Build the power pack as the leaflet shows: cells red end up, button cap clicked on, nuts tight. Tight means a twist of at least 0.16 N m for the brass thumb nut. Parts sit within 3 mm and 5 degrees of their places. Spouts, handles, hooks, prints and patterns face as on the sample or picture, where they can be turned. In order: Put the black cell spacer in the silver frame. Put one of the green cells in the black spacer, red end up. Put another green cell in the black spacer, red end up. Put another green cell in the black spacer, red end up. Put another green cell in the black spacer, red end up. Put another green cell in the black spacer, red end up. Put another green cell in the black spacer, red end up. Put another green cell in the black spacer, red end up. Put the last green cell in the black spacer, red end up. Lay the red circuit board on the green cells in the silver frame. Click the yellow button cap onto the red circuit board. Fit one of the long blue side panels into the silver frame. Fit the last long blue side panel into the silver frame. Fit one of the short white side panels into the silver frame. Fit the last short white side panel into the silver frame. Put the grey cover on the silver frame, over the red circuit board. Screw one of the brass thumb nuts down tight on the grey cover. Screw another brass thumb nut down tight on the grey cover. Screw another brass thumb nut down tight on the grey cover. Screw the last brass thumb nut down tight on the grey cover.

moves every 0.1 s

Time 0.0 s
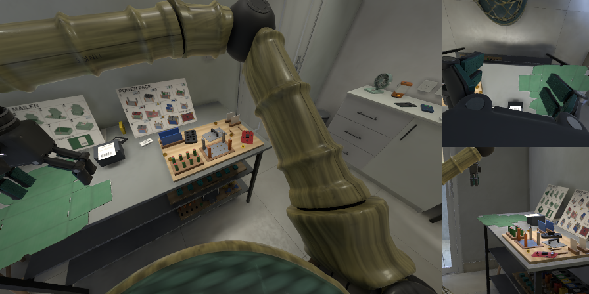C542 R410572297500600500404500471112e516508354

R500500500500500500460
R501499503500500500460
R503499509500500500460
R506502521500500500460
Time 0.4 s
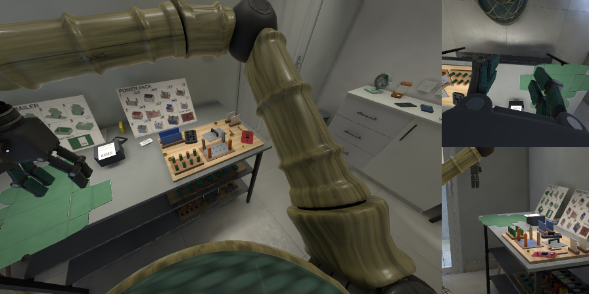C542 R411572300500600500404500471064e517508354

R510507533500500500460
R513511543500501500473
R515514547
R515516549
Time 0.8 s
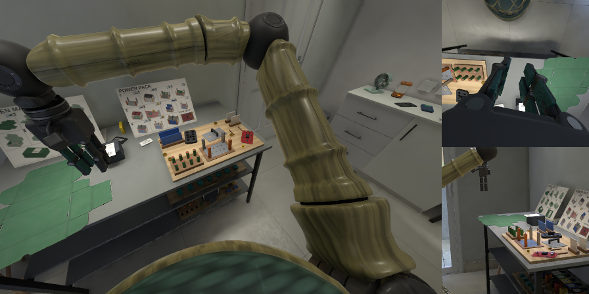C542 R416577318500600499404500472029e527514361

R515518549
R515518549
R515518548
R515518548501501500500
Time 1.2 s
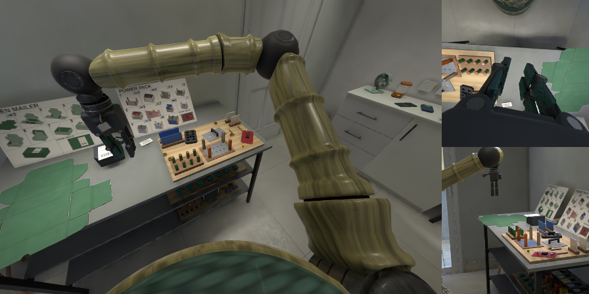C542 R422585339500600499404500472029e538522367

R514519548
R514519548
R515520548
R515519547500501500500
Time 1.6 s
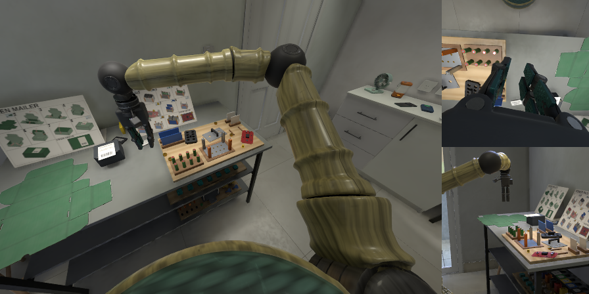C542 R429594360500600499404500472029e547530371

R515519547
R514520547
R514520547
R514521547501501500500
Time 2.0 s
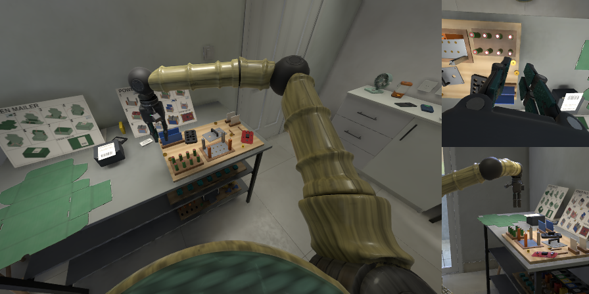C542 R435602381500600499404499473029e554537374

R514520547
R514521547
R514521547
R514521547
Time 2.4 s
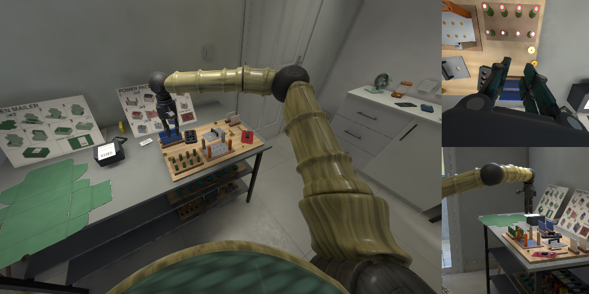C542 R441611401500600499403499474029e557544376

R514522547501501500500
R514522546
R514522545
R513523545
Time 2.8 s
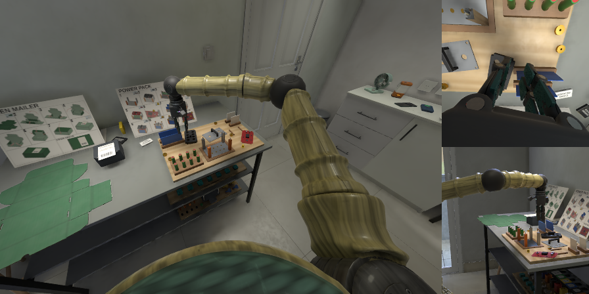C542 R447621421500600499403499475029e558551377

R513523544501501500500
R511522537
R507519527
R503517515
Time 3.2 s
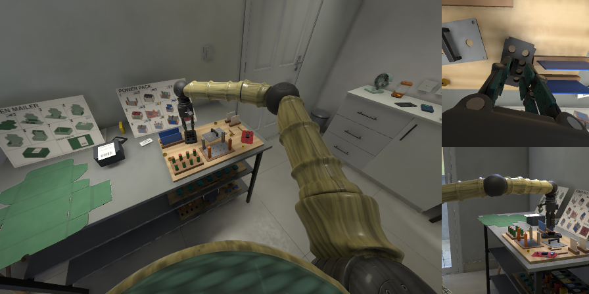C542 R451630436500600499403500475029e555558378

R500515505
R499512500
R499505499500500500500
hold
